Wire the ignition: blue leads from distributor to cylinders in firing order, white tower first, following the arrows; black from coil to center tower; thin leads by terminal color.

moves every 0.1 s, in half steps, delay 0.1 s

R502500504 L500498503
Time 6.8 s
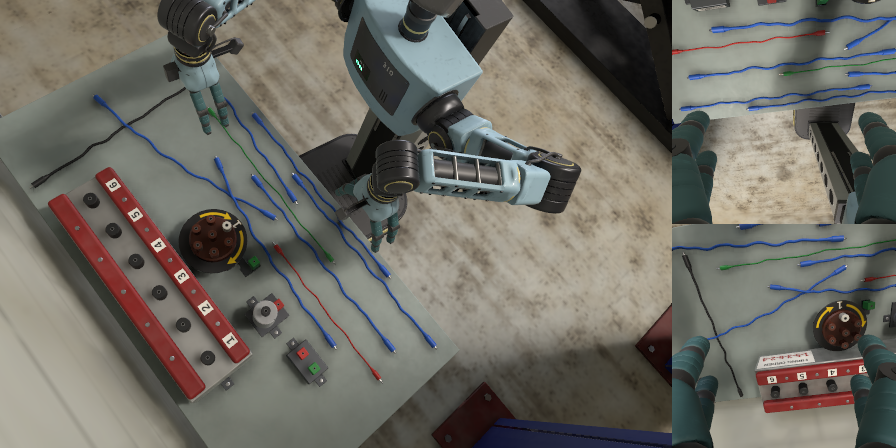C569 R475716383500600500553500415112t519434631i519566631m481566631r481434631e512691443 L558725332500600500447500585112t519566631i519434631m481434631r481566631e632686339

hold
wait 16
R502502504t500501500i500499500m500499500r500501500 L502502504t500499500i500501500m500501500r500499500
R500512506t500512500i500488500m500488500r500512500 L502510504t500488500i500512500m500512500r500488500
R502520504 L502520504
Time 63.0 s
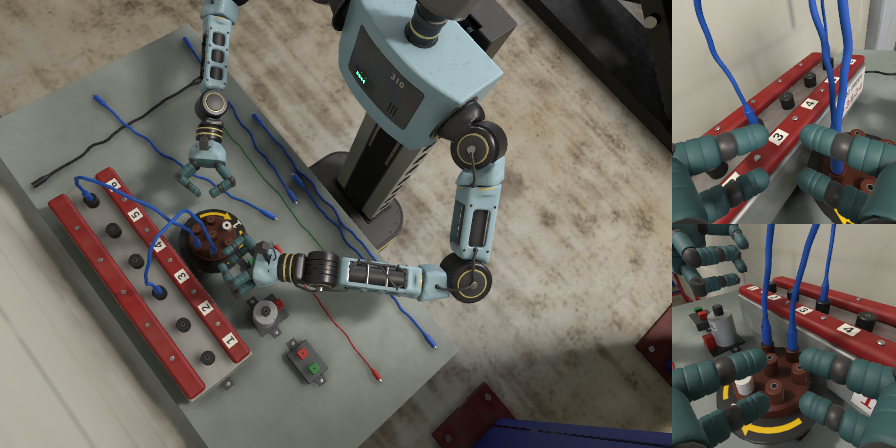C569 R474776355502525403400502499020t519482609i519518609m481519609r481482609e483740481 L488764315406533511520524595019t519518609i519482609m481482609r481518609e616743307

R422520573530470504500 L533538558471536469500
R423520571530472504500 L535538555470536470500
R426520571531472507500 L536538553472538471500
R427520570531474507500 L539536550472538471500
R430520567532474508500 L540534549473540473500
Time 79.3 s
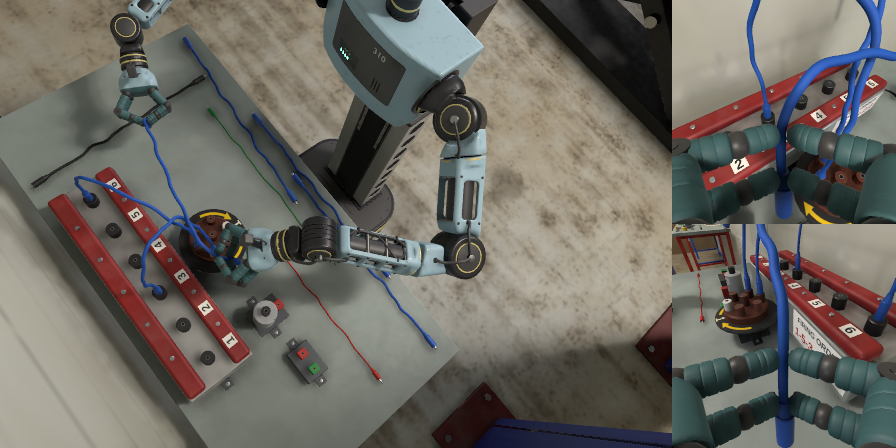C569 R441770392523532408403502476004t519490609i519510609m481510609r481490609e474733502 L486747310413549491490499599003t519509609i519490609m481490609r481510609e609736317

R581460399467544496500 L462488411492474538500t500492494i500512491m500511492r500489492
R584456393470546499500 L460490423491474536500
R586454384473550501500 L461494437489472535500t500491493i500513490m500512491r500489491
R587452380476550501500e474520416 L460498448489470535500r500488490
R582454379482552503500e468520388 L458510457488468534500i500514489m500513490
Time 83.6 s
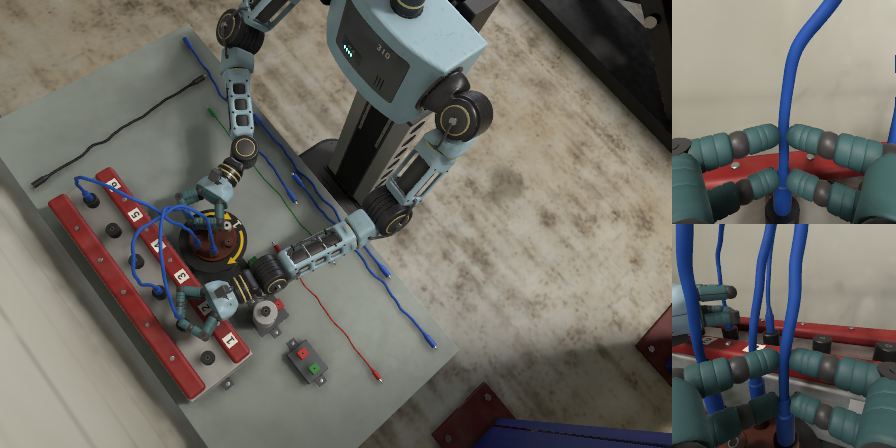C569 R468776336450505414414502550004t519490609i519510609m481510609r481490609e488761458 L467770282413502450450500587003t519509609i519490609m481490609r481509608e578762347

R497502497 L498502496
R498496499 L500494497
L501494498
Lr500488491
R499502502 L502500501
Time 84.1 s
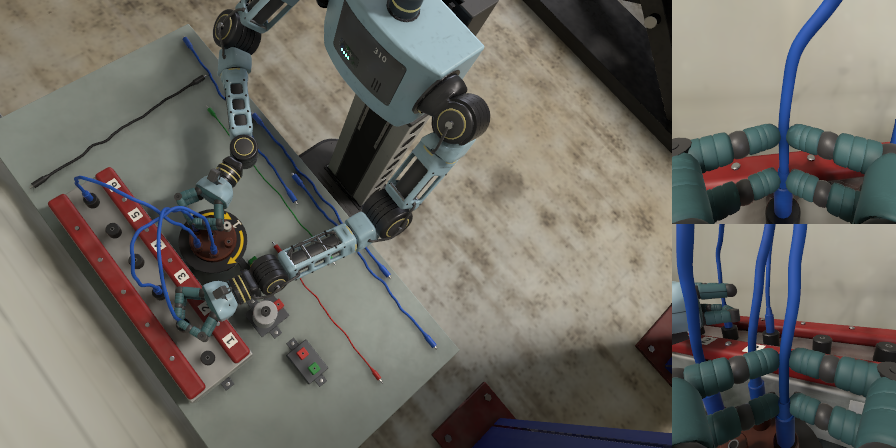C569 R468775336450506414414503550004t519490609i519510609m481510608r481490608e487761459 L466770282413504450450500587003t519509609i519490609m481490609r481509607e580763347

R499508502 L502504501t500492494i500512491m500512491r500490493
L500506500t500494496i500509494m500508494r500494496
Lt500495497i500507495m500506496r500495497
Li500508495m500507495
Lt500494496i500509494m500508494r500493496
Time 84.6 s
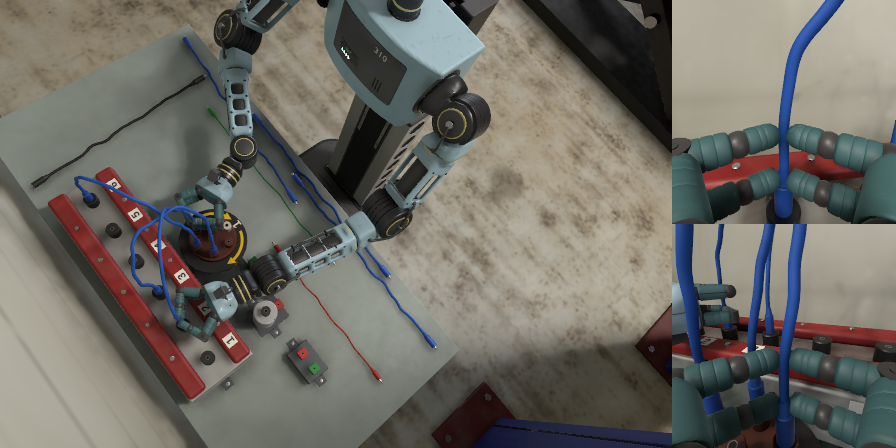C569 R468775336450505414414502550004t519490609i519510609m481510609r481490609e488761459 L466770282413504450450500587003t519509609i519490609m481490609r481510608e580763348

Lt500493495i500511492m500510493r500491494
Lt500492494i500512491m500511491r500490493
Ri500486489m500487490r500513490 Lm500512491
Rt500506495i500490492m500491493r500509493 Lt500496495i500508493m500507493r500494495
Rt500498498i500500497m500500498r500499498 Lt500503498i500499497m500499498r500502499
Rt500492500i500507500m500507500r500493500 Lt500508500i500493500m500493500r500508501
Rt500491501i500508501m500508501r500492501 Lt500509501i500491501m500492501r500509502
Ri500509501m500508501r500492501 Lm500492501r500508502
Rt500497501i500504501 Lt500503501i500496501r500506502
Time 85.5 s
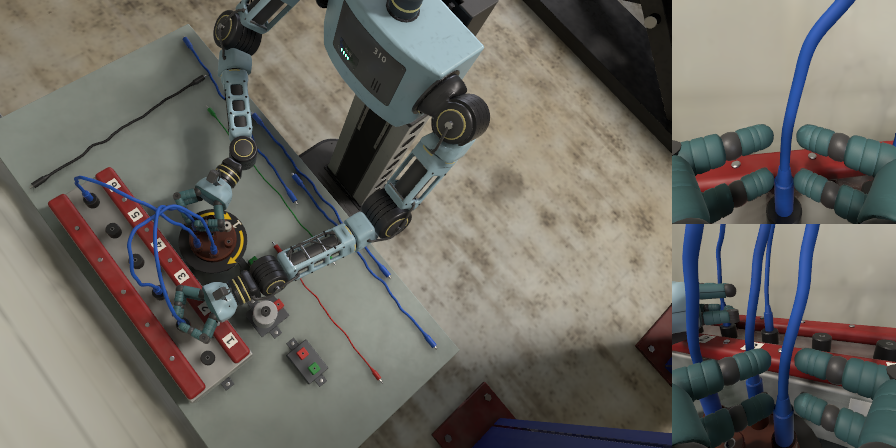C569 R468777336450506414414503550017t519483609i519516609m481516609r481484609e488761459 L466771281414504450450499587017t519517609i519484609m481484609r481516608e580763348

Ri500501500m500501500r500498500 Li500499500m500499500r500501500
R503498505t500501500r500501500
R505500509500498500500 L506498505
R508500519500494500500 L511500506501502496500r500499500
R512502536503482497500e472486544 L521498512505502491500
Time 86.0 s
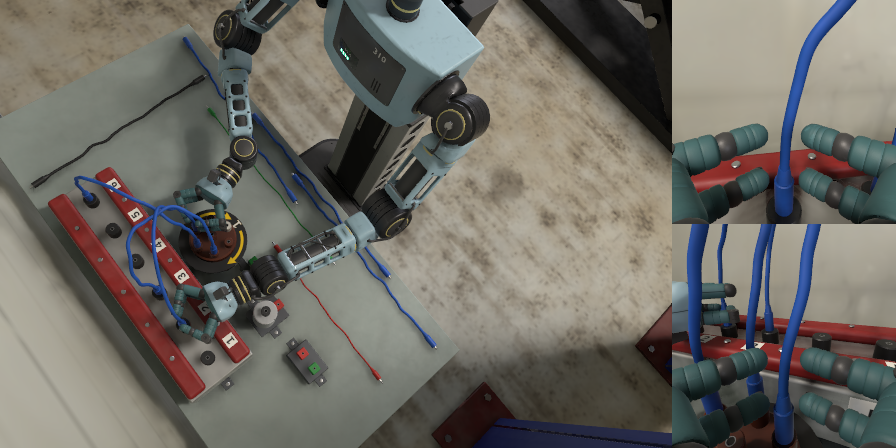C569 R468777337450505413413503550020t519482609i519518609m481518609r481482609e488761459 L466771282413504450450499587020t519519610i519482609m481482609r481519609e580763348

R513502550505468497500 L531498515507504485500e549496463
R514504556509458495500 L536498519511506480500e560488449
R510504557511452493500 L537500521512510479500e564478439
R508506553512450495500 L537502521513512477500e561470436
R505506551512450495500 L536502519512512476500e555462437
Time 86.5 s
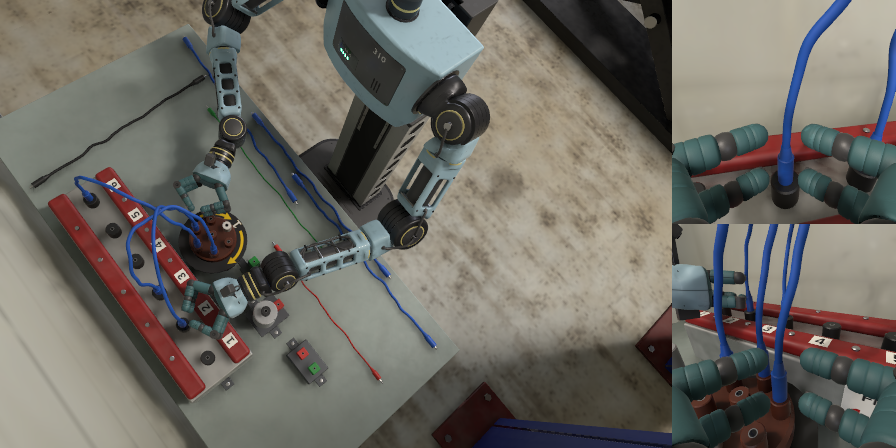C569 R471778345471511405405503530020t519482609i519518609m481518609r481482609e481756471 L472770284413516454453500588020t519519610i519482609m481482609r481518609e589763342

R502504548514448496500 L537502518512512476500
R502504548515448497500 L537502518512514476500
R502506548516448500500 L537502518512514476500
R500506547516450500500 L538502516510516475500
R500506547517450501500 L538500516509516476500
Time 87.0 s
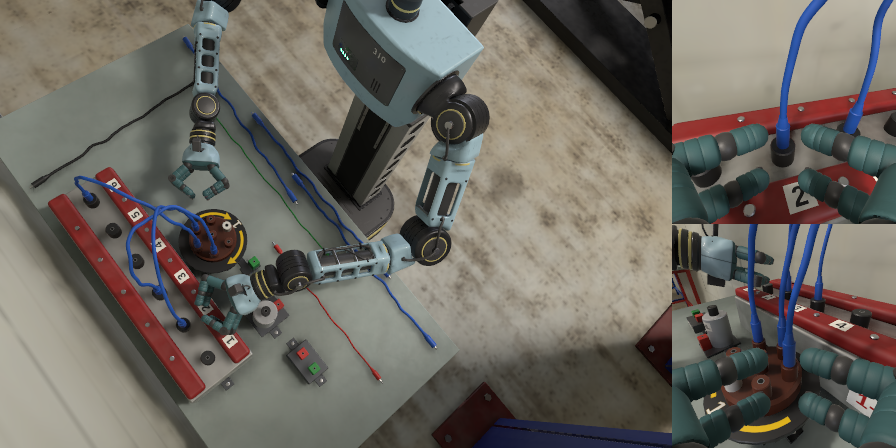C569 R472779354504520402400504496020t519482609i519518609m481518609r481482609e475749481 L479771288413533463460499592020t519519610i519482609m481482609r481518609e600755331

R499506548516450503500 L540502518509516476500
R499506548517450504500 L538500516509514476500
R498506550516450506500 L538500516509514476500
R499506551518450507500 L537500518509516476500
R498508553518450507500 L537500518508516475500
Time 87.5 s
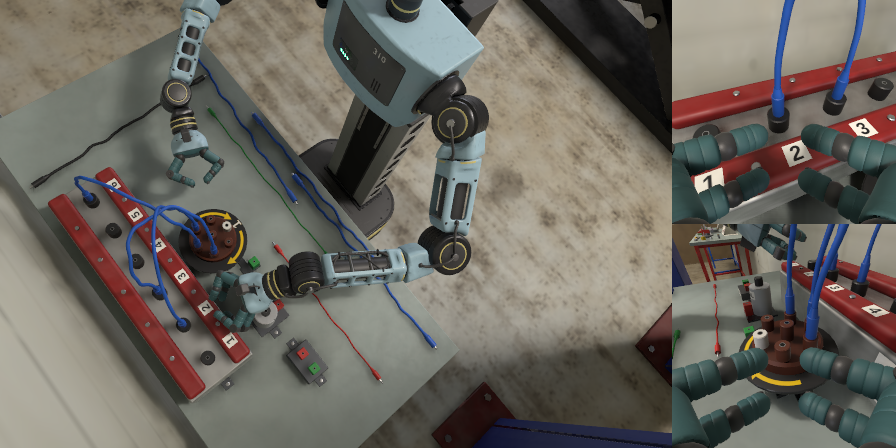C569 R472781363535531412407504465020t519482609i519518609m481518609r481482609e473745484 L486772291417548473469499595020t519519610i519482609m481482609r481518609e607746323

R497506554518450510500 L539500519508516475500
R495508556518452512500e478470477 L540500518506516477500
R496508559517452514500 L542500519506516477500
R494508560519452515500 L542500519505516475500
R493506565517452517500 L544502519505516475500
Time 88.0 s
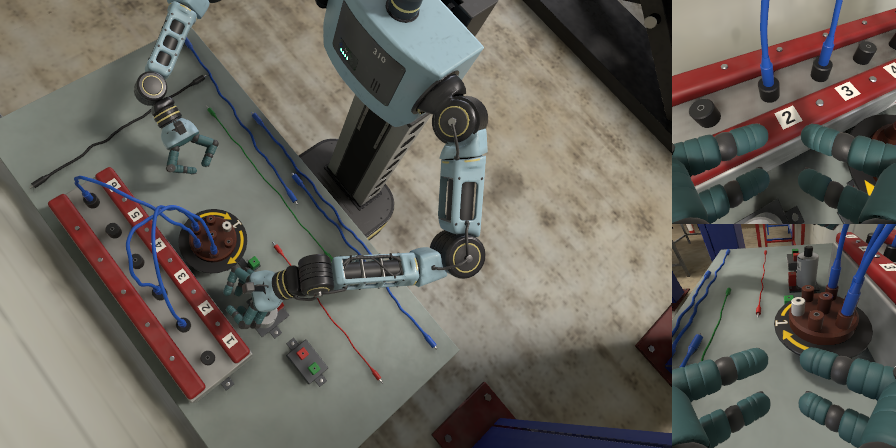C569 R472783374558544431422503437020t519482609i519518609m481518609r481482609e470740481 L494773295423562484479499598020t519519610i519482609m481482609r481518609e611739319

R491506568517452520500 L544504519505516475500
R488506571516454521500 L546504520505516475500
R487506575515454523500 L549506520505516475500
R485506578515456523500 L549508520502516476500
R484506583515456526500 L552508519502516476500
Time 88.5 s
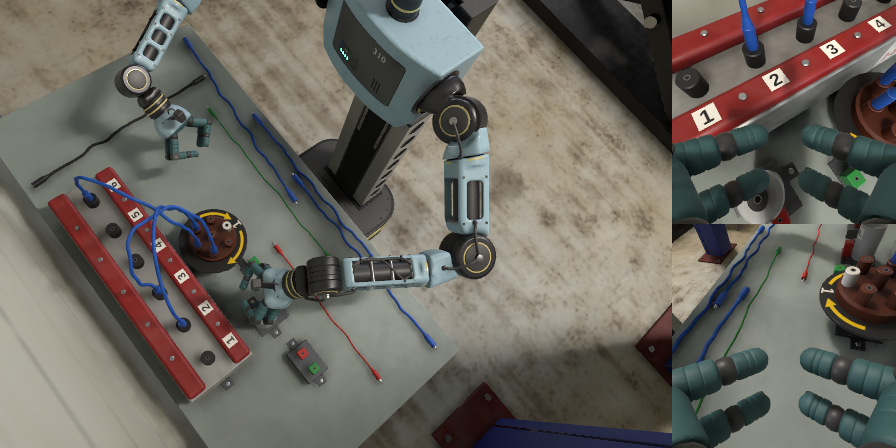C569 R470785388568558456445502417020t519482609i519518609m481518609r481482609e467736479 L503774298433574494490499599020t519519610i519482609m481482609r481518609e614735317

R481506586514456527500 L552510519502516476500
R477506587510456529500 L553512521502516476500
R473506592510456529500 L556514520500516474500
R469504597509456530500e492468525 L559516520500514474500
R468504601507456532500 L562520520500514474500
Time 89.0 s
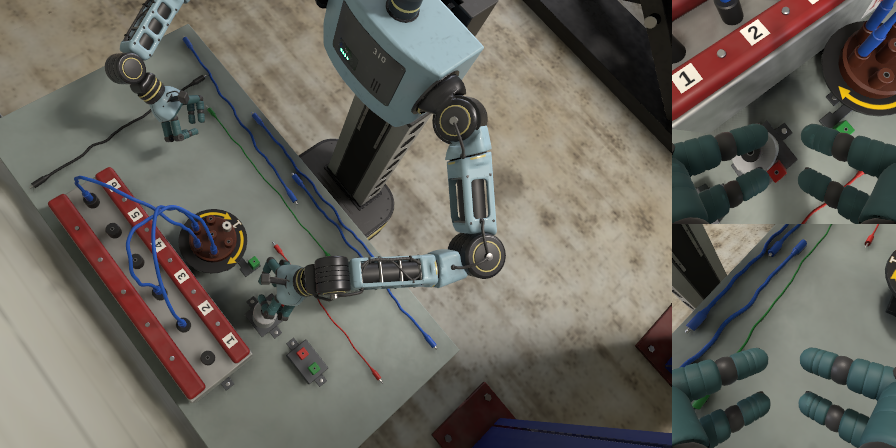C569 R466786406565573480470501405020t519482609i519518609m481518609r481482609e466731482 L513777302446584500500499600020t519519610i519482609m481482609r481518609e618732317

R464502603506458534500 L563522521499516476500
R462502606503458534500 L566526521499516476500
R461504607502458533500 L566528521498516475500
R460506605500458531500 L567530519498516475500
R463510599499458533500 L566532521498516475500
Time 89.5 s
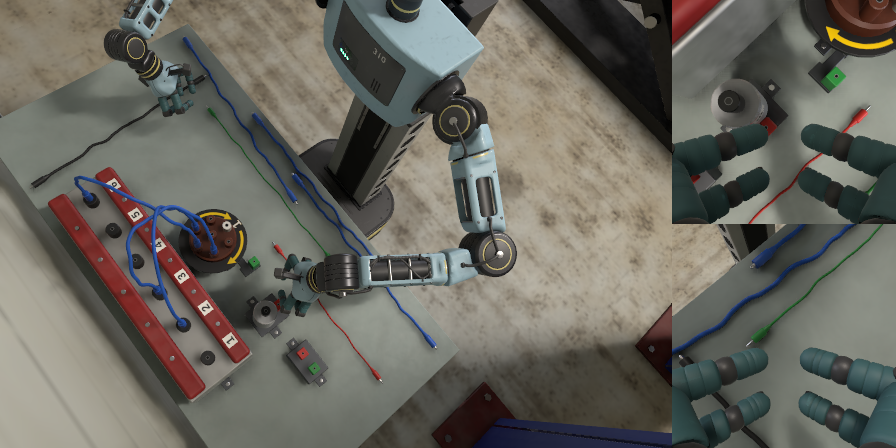C569 R458787426550586498498500400020t519482609i519518609m481518609r481482609e466725492 L526782306461592504510500599020t519519610i519482609m481482609r481518609e623729317

R465512593499458533500 L563532518496516476500
R467516587496458533500 L560532518496516476500
R471520582494458532500 L557532519496516476500
R473524576493458531500 L554532519496516476500
R475528571491458529500 L550530521493516476500e503496500
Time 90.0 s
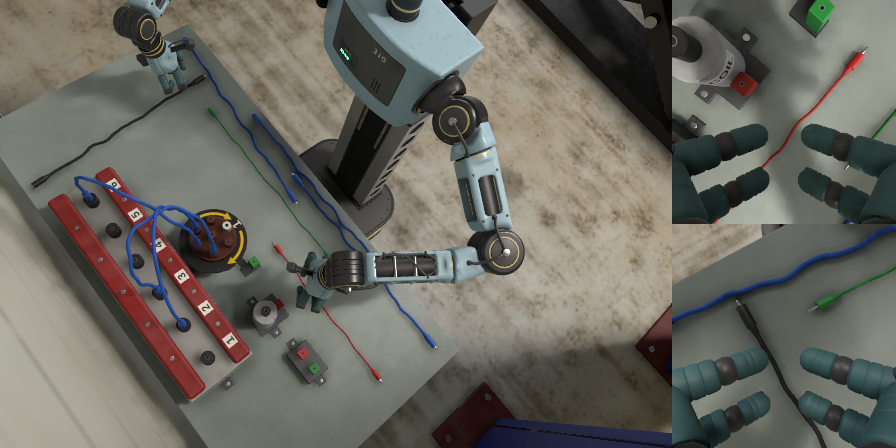C569 R451791444530595507526499403020t519482609i519518609m481518609r481482609e470720504 L538789309476597506521500598020t519519610i519482609m481482609r481518609e626727317

R478532565490458528500 L549530520493516476500e501496498
R481536557487458528500 L546528520492516478500
R484538551486458527500 L543528520492518478500
R486542545484458526500 L539528519492518478500
R488540539485458521500 L536526519494518479500
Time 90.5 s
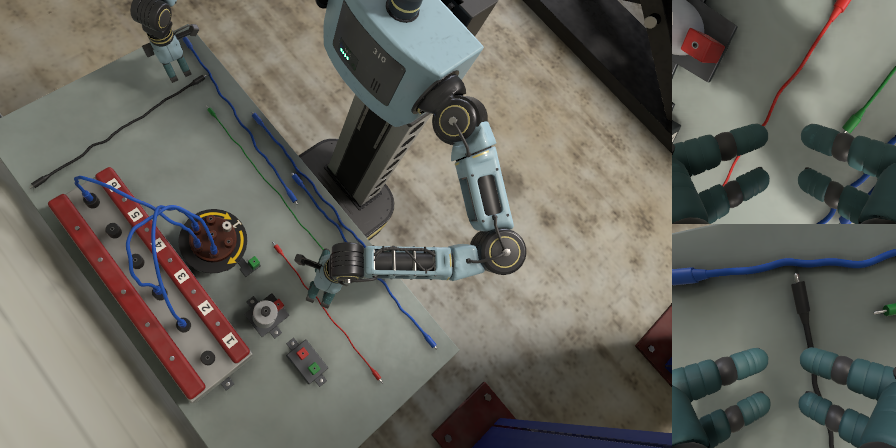C569 R446798455509599505552499415020t519482609i519518609m481518609r481482609e476715513 L547795313491600502532500595020t519519610i519482609m481482609r481518609e627726317

R493530528489470517500 L525520513494512485500
hold
L507504504
hold
hold
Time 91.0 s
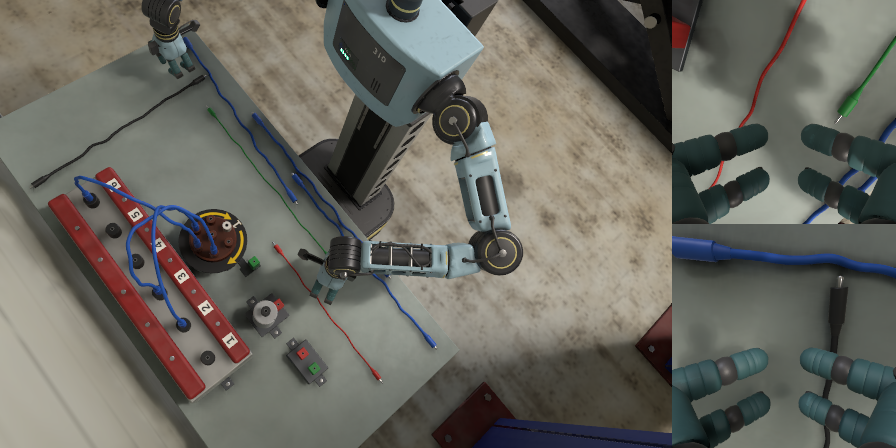C569 R444803459500600500565500424020t519482609i519518609m481518609r481482609e479712518 L551798315500600500538500593020t519519610i519482609m481482609r481518609e626728318

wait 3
R503500500 L503500500
hold
hold
B500504500
L502500501 B500516501
B500528502
B500533502
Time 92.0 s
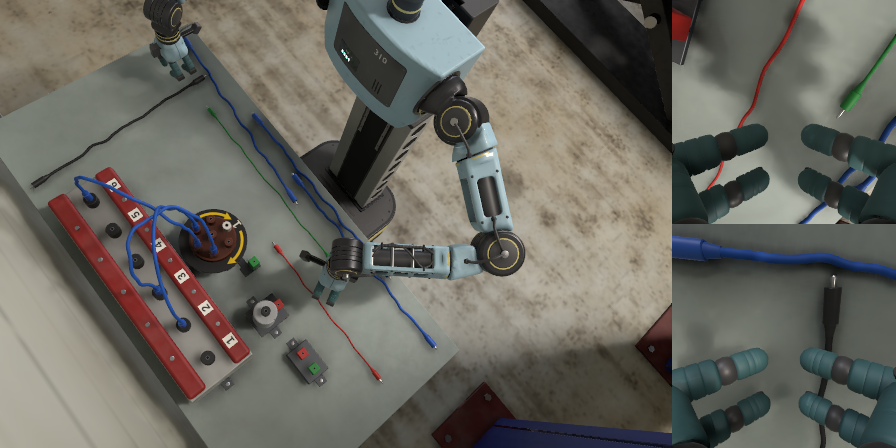C569 R446804457501600499565499424020t519482609i519518609m481518609r481482609e481712516 L553797313500600499538501593020t519519610i519482609m481482609r481518609e628728316

R509494492 B499525501
hold
hold
hold
hold
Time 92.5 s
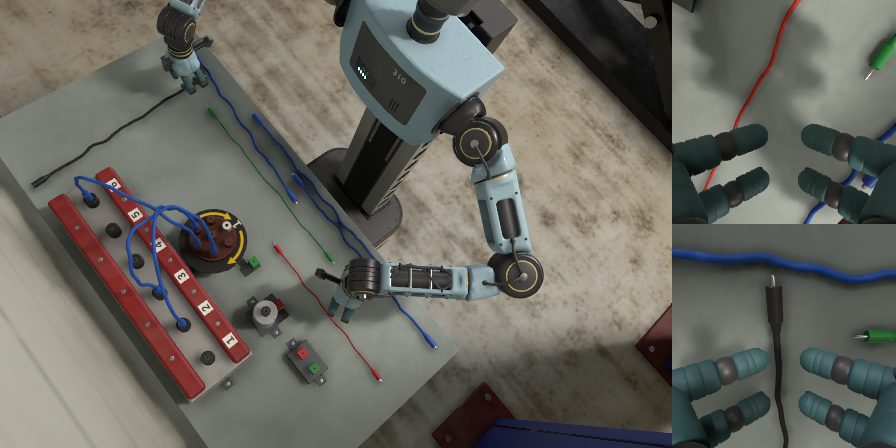C569 R453803449500600500565500424020t519482609i519518609m481518609r481482609e487712508 L560798305500600500537500593020t519519610i519482609m481482609r481518609e635728308

hold
hold
R505496497
hold
hold
